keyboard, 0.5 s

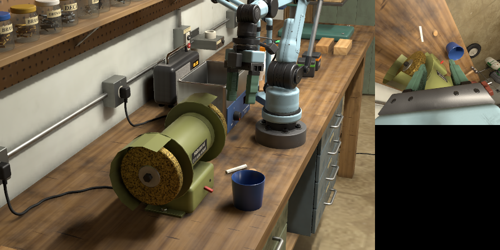R 128 512 1432, -9 97 -24, 66 -12 -74, 56. Camera 747, -1 38 93, 100 2 0

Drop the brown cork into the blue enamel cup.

> d34 f52 w5 k14 e48 l15
